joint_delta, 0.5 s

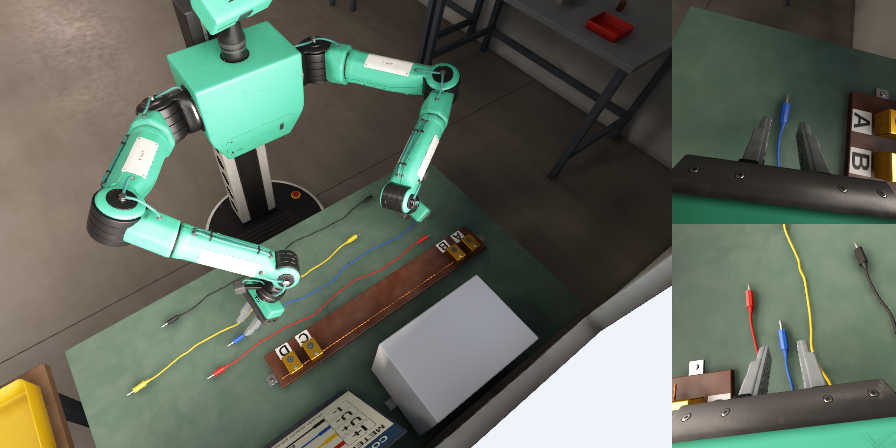R joints 108 31 -128 94 82 -95 -32, 620 -322 57, 1 -64 -77, -100 -2 0, 31. L joints 96 35 -110 97 76 -109 -26, 595 298 59, -4 64 -77, 100 7 1, 31. Torso joints 537. Base. Camera 1062 -357 1088, -46 32 -83, 56 83 1

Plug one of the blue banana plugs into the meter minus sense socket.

R445534512497429524482500 L502518427501479581489500 T503 B500500500
